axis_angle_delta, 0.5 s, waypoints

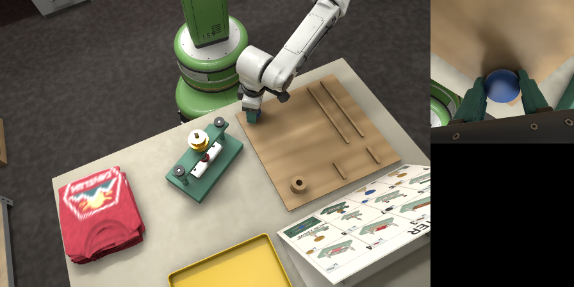R 632 -16 829, 0 0 -100, 85 -53 0, 48. Base. Camera 1125 -199 1660, -46 4 -89, 28 95 -10

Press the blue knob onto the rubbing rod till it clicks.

position: -0.1 -0.2 1.6; rotation: -0.18 -0.10 -0.98 0.6; gripper: 3.6
base: 0.0 0.0 0.0
